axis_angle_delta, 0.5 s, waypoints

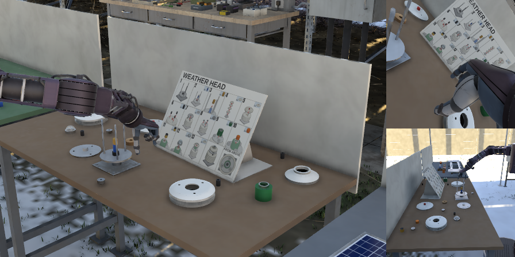R 558 -136 134, 8 -2 -100, 89 45 6, 45, tips 13 0 105, 13 79 105, 5 36 62, -9 34 56, -18 33 50. Base. Camera 26 -1585 791, 40 84 -36, 90 -44 -1

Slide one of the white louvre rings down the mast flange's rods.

position: 3.8 -15.5 -7.0; rotation: 0.30 0.22 -0.93 9.1; gripper: 4.5; thumb: 0.0 0.0 0.0; index: 0.0 0.0 0.0; middle: 0.0 0.0 0.0; ring: 0.0 0.0 0.0; little: 0.0 0.0 0.0
base: 0.0 0.0 0.0
